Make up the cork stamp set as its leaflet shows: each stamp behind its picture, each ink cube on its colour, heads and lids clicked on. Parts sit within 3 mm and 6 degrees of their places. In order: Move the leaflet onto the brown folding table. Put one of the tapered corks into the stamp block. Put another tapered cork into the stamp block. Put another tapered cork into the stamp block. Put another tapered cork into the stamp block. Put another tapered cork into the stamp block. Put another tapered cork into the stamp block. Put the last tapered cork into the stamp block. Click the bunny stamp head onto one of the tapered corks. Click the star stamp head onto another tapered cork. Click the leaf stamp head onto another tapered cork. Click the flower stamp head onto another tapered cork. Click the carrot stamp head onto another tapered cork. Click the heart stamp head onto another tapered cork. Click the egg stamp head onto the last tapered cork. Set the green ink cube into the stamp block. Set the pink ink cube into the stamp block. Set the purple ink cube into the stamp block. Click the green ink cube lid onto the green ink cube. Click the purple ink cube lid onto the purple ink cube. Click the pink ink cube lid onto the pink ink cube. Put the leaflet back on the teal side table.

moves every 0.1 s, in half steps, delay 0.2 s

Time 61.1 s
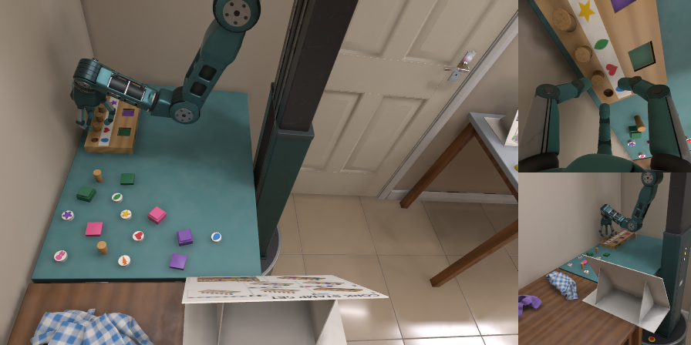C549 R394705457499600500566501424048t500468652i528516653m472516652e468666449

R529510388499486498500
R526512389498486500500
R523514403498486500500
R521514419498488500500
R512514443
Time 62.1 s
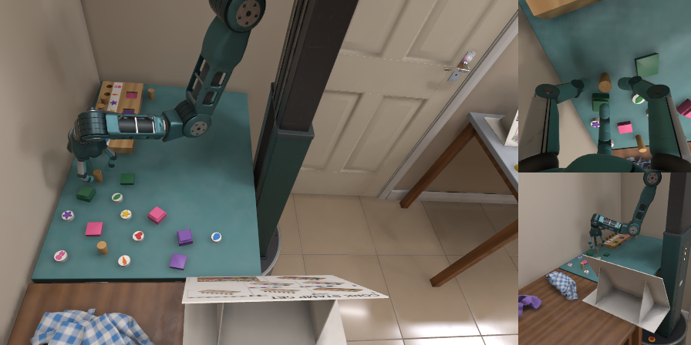C549 R405710415500600500578500438048t500467652i528516653m472516652e475667437

R500502500t500502500i497498500m502499500
R500514502t500508500i492496500m507496500
R497524503t500511500i489494500m510494500
R497524503t500511500i489494500m510494500
R500518500t500501500i497498499m502499499
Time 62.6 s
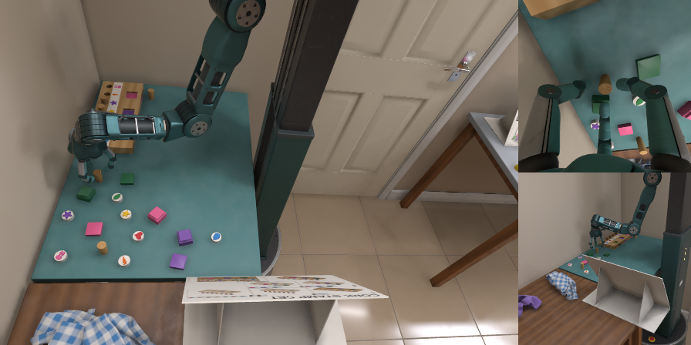C549 R405712416500600500578500438039t500472652i524514653m476514652e475667437

R502512500t500505498i492496496m507496497
Rt500504500i498499500m504498500
Rt500503499i496498499m503498499
R500498502t500505498i492496497m507496497
R495484511500502500500t500509495i486492492m513493492
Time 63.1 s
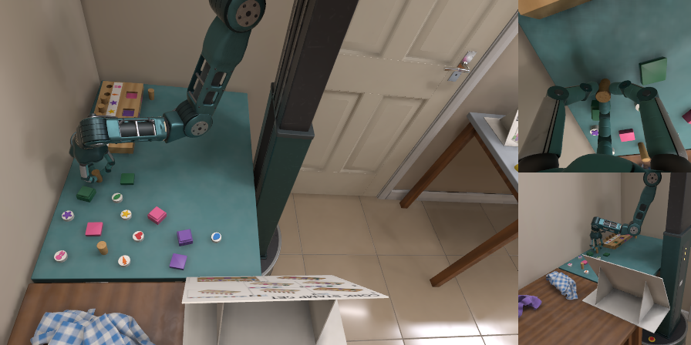C549 R405716416500600500578500438020t500481652i515509652m484509652e476667438

R490468524500504500500
R481460549500506500500i488493493m512493494
R475460572500510498500m511494494
R468462593500512498500
R463464606500514500500
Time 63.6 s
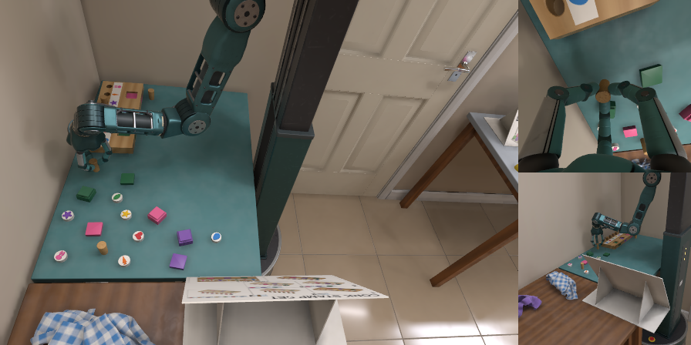C549 R402709424500600500576500435017t500482651i513507651m485509651e474667439

R464472598502514500500
R471480581502510500500
R481490557502506500500
R489496534502504500500
R494500515
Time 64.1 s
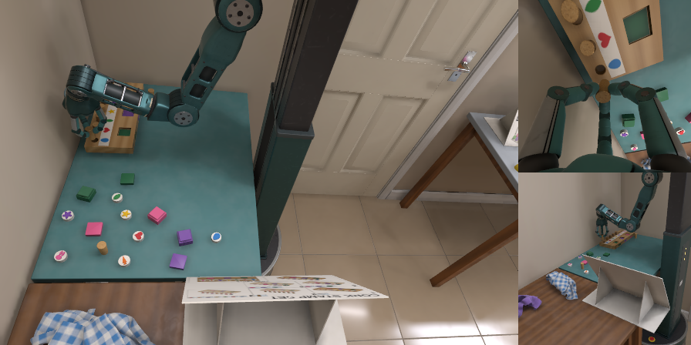C549 R393701449500600500568500427017t500482651i513507651m485509651e467665445

R499500504500502500500
R500500500
hold
R500504500
R504518499503500505500
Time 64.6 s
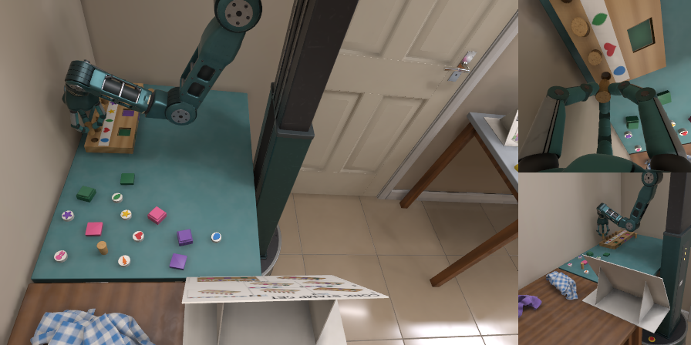C549 R392701452500600500567500426017t500482651i513507651m485509651e465665446

R509532498504500507500
R507536498502500507500
R502532500
R500528500
R500526500
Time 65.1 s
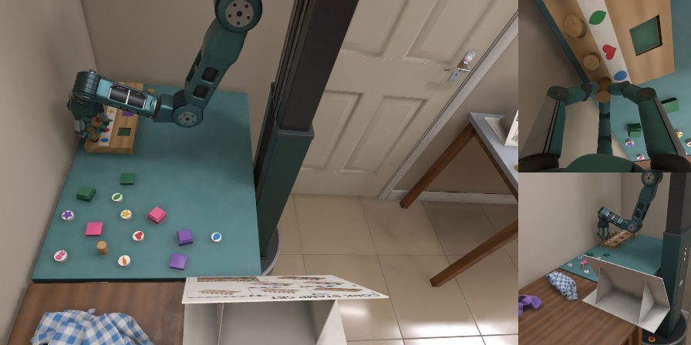C549 R393708452496600502567504426017t500482651i513507651m485509651e470666446

R500520500
R500514500
hold
R500504500
hold
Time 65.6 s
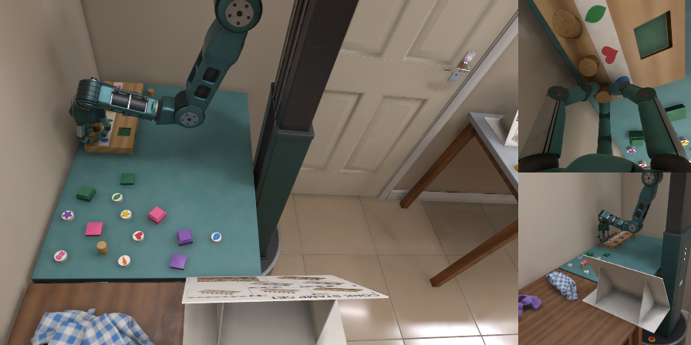C549 R393713452496600502567504426017t500482651i513507651m485509650e471667447

hold
Rt500506498i491495495m508495496
R500502500t500502499i497498498m503498499
R500500500t500499500i501500500m499500500
Rt500499500
R498496500t500498500i501501500m499501500
R500490498499500498500t500498500i502501500m498501500
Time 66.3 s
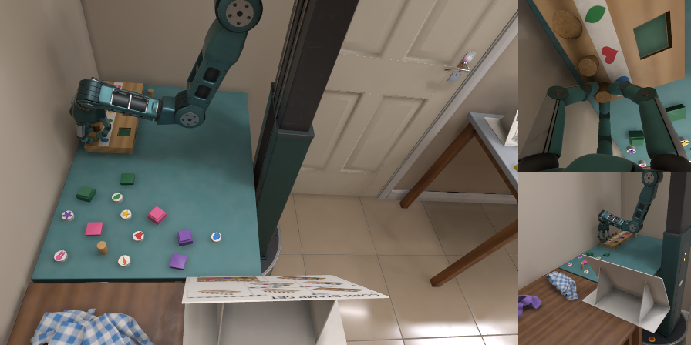C549 R393713452496600502567504426019t500481651i514508651m484509651e471667447

R502472492497498495500t500494500i507504500m494503500
R505458481498496493500t500489501i512507501m490506501
R513464456499494496500i511507501m490506501
R522476431500490498500t500494501m493504501
R530490408500488498500i504502501
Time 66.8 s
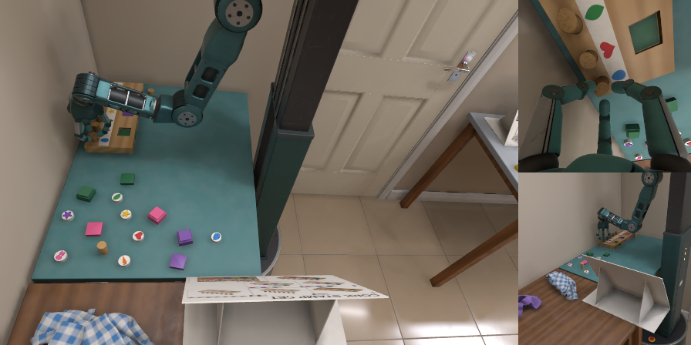C549 R393707450499600500568501427033t500474651i520512651m479512651e469666446

R534498393498486500500t500499500
R537502388498484500500t500499500
R537502390500484500500
R537504390500484500500
R537504388499484498500
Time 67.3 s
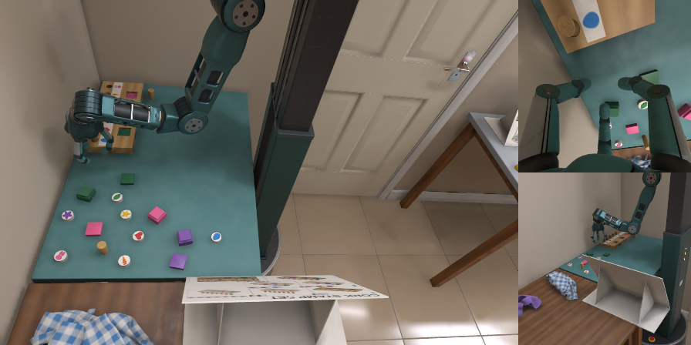C549 R402704425499600500576501435048t500468652i528516653m472516652e473666439

R535502387499484498500
R535502389498484500500
R535504389498484500500
R537506390498484500500
R537510388498484500500
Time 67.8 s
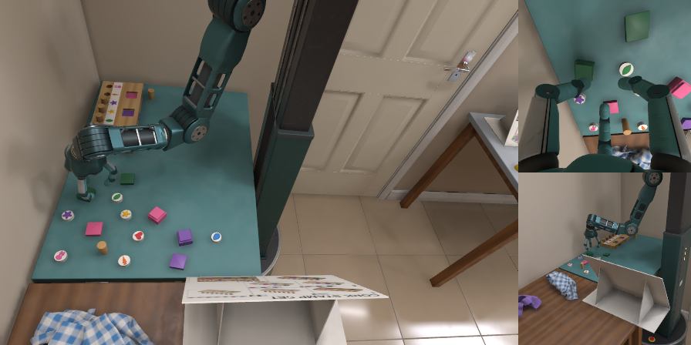C549 R412705394499600501585501448049t500467652i528516653m472516652e474664428

R535512389498484500500
R531512403498486500500
R527512420498488500500
R518512445498492500500
R510510468498494500500
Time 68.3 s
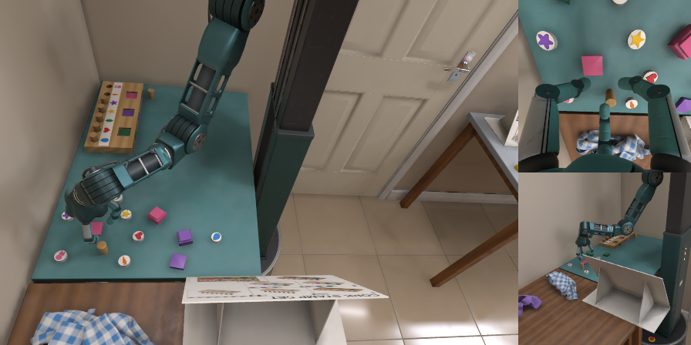C549 R422708364500600501592500461049t500467652i528516653m472516652e474658412

R503506486
R500502498500500500500
hold
R500500500
R500502500t500502500i497498500m501499501
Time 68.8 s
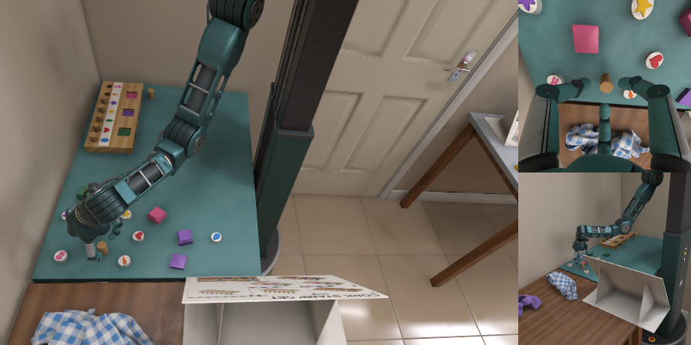C549 R425710356500600500594500465049t500467652i528516653m472516652e474655407

R501512502t500508500i492496500m506496501
R501524504t500512500i489494500m510494500
R499526504t500512500i489494500m511494500
R500520502t500501500i497498499m503498499
R500510500t500505498i492495496m508495497
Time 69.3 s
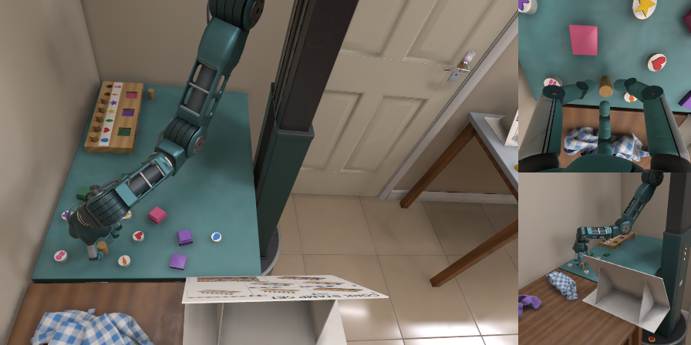C549 R425714356500600500594500465031t500477652i520512653m479512653e474656407

R500504500t500504500i498499500m504498500
Rt500504499i495497499m504497499
R500498502t500507497i491495496m508495496
R497488512t500510495i485491491m514492492
R493476527500504500500i486492492
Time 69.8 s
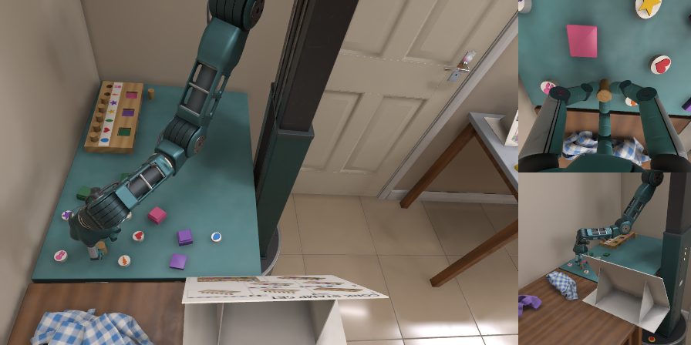C549 R425716356500600500594500465020t500481652i515509652m484509652e474656408

R488472555500508500500m512493493
R482472578500510500500i487493493
R477478599500512500500
R471484612500514500500
R470488618500514500500
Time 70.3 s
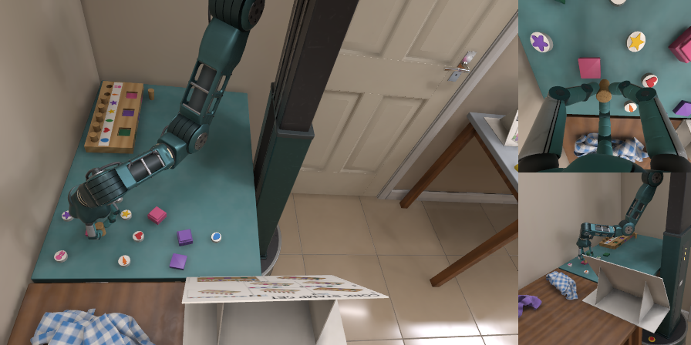C549 R422710367500600500592500460017t500482651i514508651m486508651e475660415

R472488619500516498500
R472488619502516499500
R470488616502514500500
R470488616502514500500
R472486619502516500500
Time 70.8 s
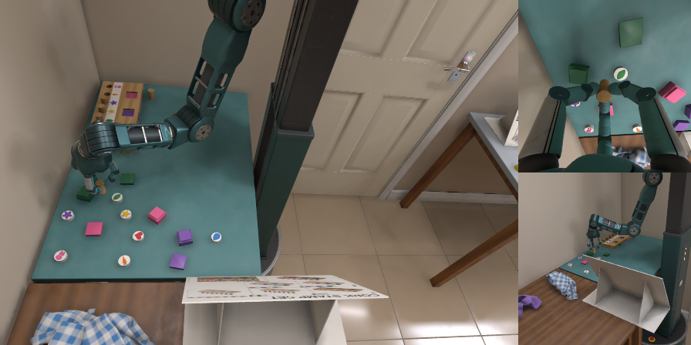C549 R414706399500600499585499448017t500482651i514508651m486508651e477666432

R472486619502516500500
R470488616502514500500
R470490618502514500500
R472490619502516500500
R472488617502516500500
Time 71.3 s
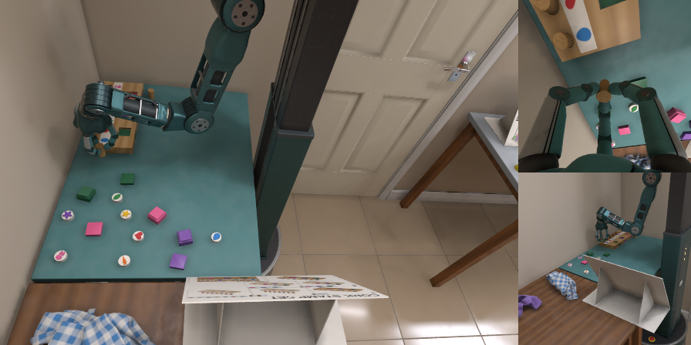C549 R405702435500600499576499435017t500482651i514508651m486508651e477668442

R472488617502516500500
R470488616502514500500
R470488618502514500500
R470490618502514500500
R470494618502516500500m512494494
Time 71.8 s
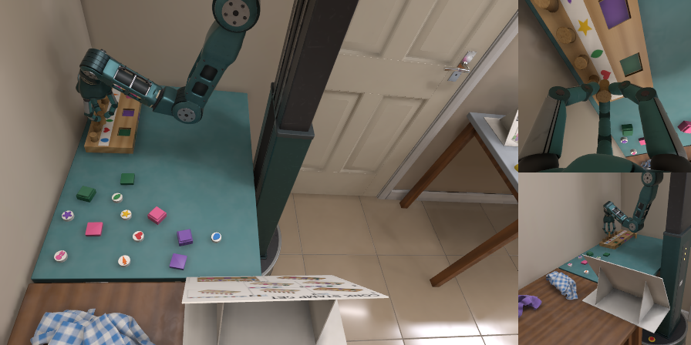C549 R397699467500600499566499425017t500482651i514508651m486508651e470666451

R470494618501516502500
R471496614501514502500
R476502603502512500500
R480510586502512500500m512495494
R485516560
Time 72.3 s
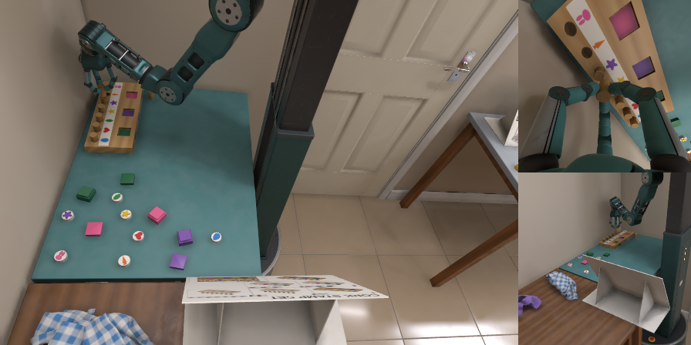C549 R388698500500600500555500416017t500482651i514508651m486508651e458660463

R489516534502504500500i487493492m512495494
R495510513m512495494
R499504504m512495494
Rm512495494
R500500498i487493493m512495494
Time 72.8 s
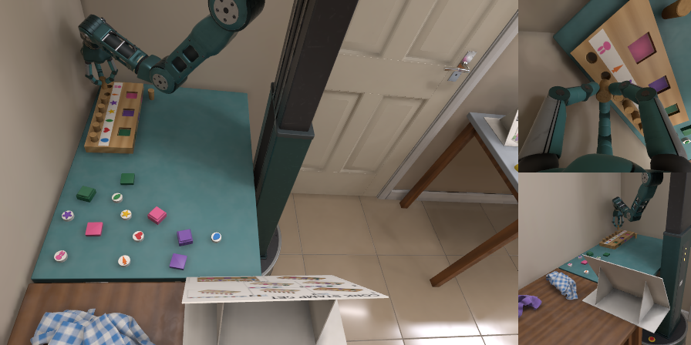C549 R385701512500600500551500414017t500482651i514508651m486508651e453656470

Rm512495494
Rm512495494
Rm512495494
Rm512495494
Rm512495494
Rm512495494
Rm512495494
Rm512495494
R500508498m512495494
R502526499503500503500m512495494
R504536499m512495494
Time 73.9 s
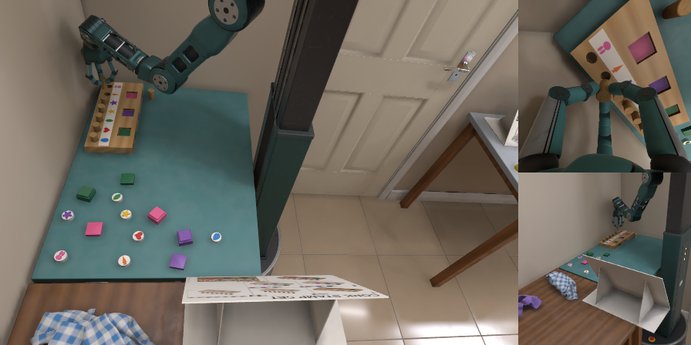C549 R385701511500600500551500414017t500482651i514508651m486508651e453656470

R502534500m512495494
R500530500502500500500m512495494
R500528500m512495494
R500524500m512495494
R500516500m512495494
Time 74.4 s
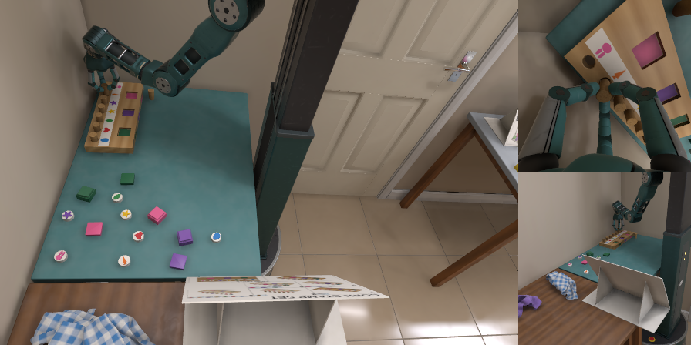C549 R386709511499600502551502414017t500482651i514508651m486508651e455658468

R498508500m512495494
Rm512495494
R498504500m512495494
Rm512496494
Rm512496494
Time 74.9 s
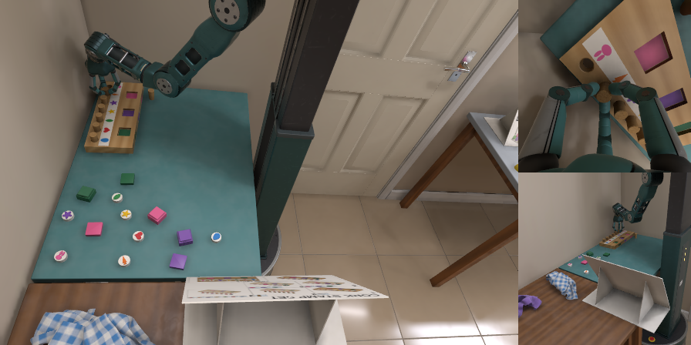C549 R386713511499600503551503414017t500482651i514508651m486508651e456658468

Rt500504498i493496497m506498497
Rt500500501i499500500m500500501
R498502500t500499500i501500500m499500500
Rt500498500i501501500m499501500
R500498500t500498499i501501499m498501499
R500494500t500497500i502501500m498501500
R506482501498500500500t500491500i509505500m492505500
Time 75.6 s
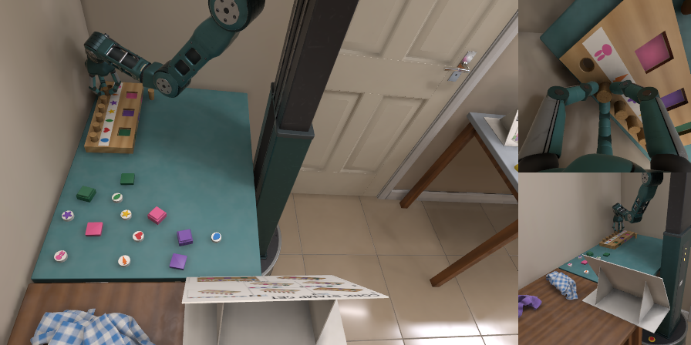C549 R386713511499600502551503414021t500480652i516509651m484509651e456658468

R515464504496500499500t500489501i512507501m489506501
R539464510494502499500m490506501
R566480517t500495500
R593496524499504498500t500498500
R610506528500504498500
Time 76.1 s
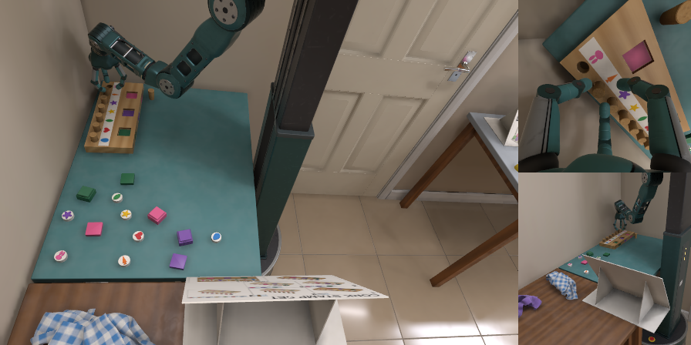C549 R392706513499600500550500413046t500469652i527516652m473515652e458659469

R613512527500504500500
R599514523500504500500
R576514519500504498500
R548514512
R527512507
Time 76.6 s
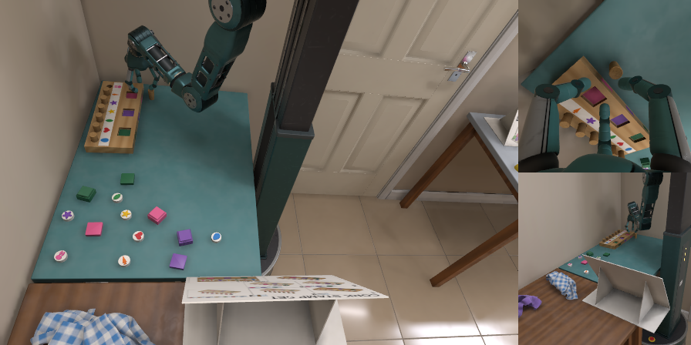C549 R420708520499600500547500412049t500467652i528516652m472516652e477667466

hold
hold
hold
hold
R497512503t500502500i498499500m502499500
R495526505t500508500i494496500m506496500
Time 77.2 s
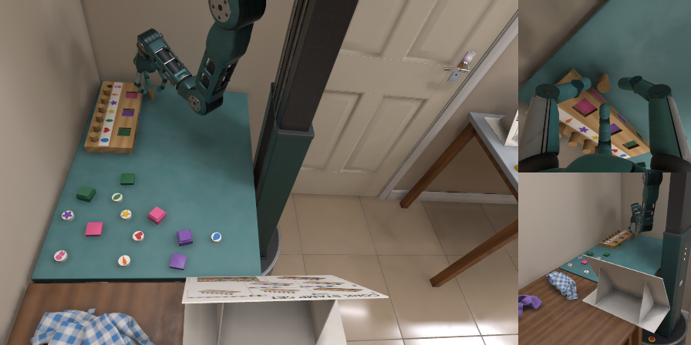C549 R425710521500600500546500411049t500467652i528516652m472516652e481668464

R497526503t500511500i491495500m510494500
R498518500t500511500i490494500m510494500
R500510500t500505500i496498500m504498500
R500506500t500504499i495497498m505497498
Rt500501500i499499500m501499500
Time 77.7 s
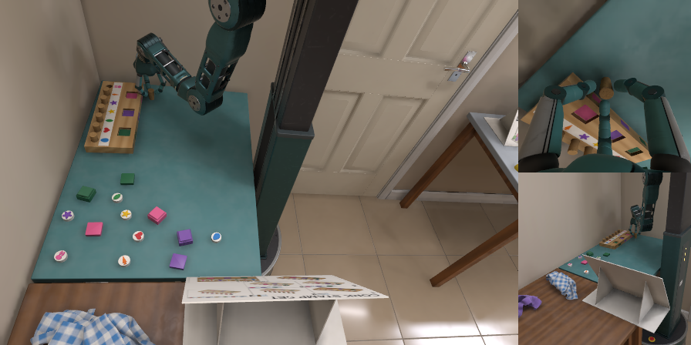C549 R424715522500600500546500411029t500478652i520512652m480511652e481668464

R498494500t500503501i497498501m503498501
R490466499m502499501
R475438502500502500500t500502499i498499499m502499499
R448440503t500506497i492496496m508496496
R420456504500504500500t500509495i489493493m512493493
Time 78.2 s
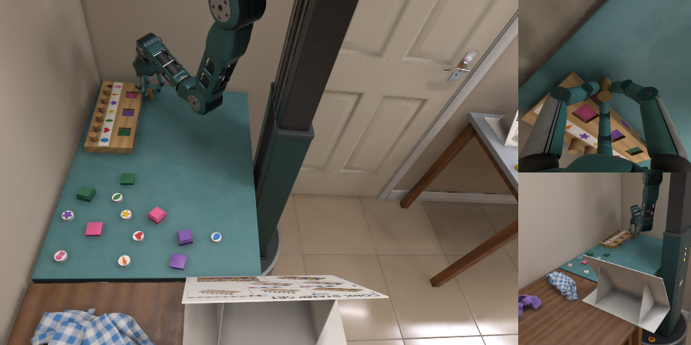C549 R423713522500600500546500411021t500482653i517510653m484509653e480668465

R396474504500506500500t500510495i488493493m512493493
R383486505t500510495i487493493m513493493
R389490505500504500500
R406492503
R435494502500502502500
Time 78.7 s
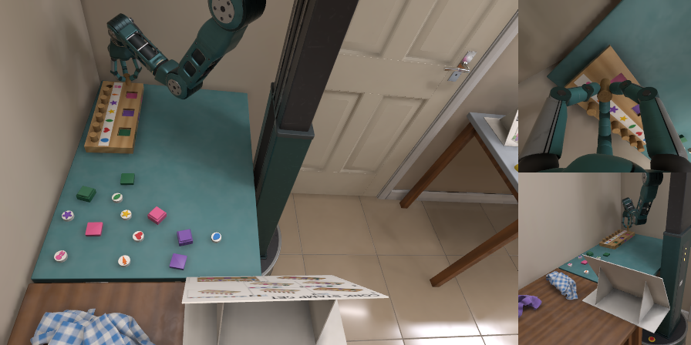C549 R400702523500600500543500410017t500483652i515509651m486508651e462660473

R463496501500502502500
R484498500
hold
hold
hold
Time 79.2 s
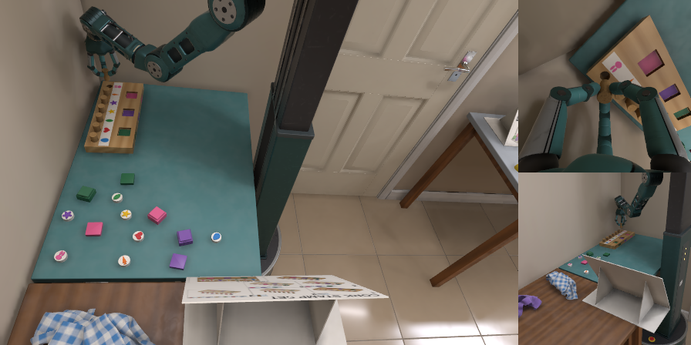C549 R384701523500600499541499409017t500483651i515508651m485508651e449651476

hold
R501500502
hold
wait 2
R500520500
R500540500
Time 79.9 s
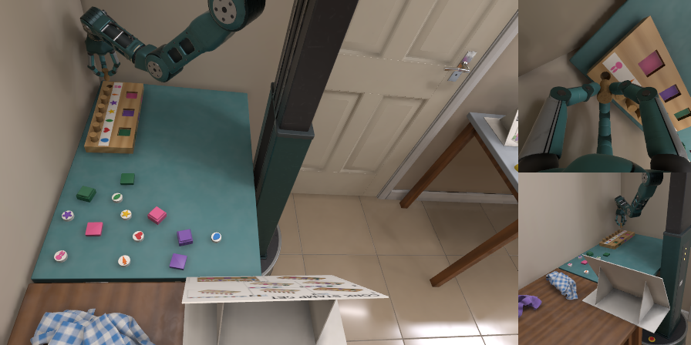C549 R384701524500600499541500409017t500483651i515508651m485508651e449651476

R502542500
R500534500
R500528500
R500524498
R500518500
